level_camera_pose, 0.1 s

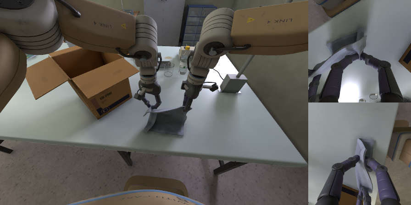R 138 382 316, -4 100 1, -16 1 -99, 0, tips 0 -7 147, 0 10 148. L -14 390 325, 4 100 -2, -89 5 45, 1, tips 0 10 145, 0 -8 145. Head 5 48. Camera 1293, 0 75 67, 100 0 0
R534595329496600501484501401000t500500500i500500500 L497597331504600498411505545001t500500500i500500500 E500500

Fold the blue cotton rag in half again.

R532591324493600500483499401001t500516492i500477489 L495593325498600496418501557000t500489495i500515493
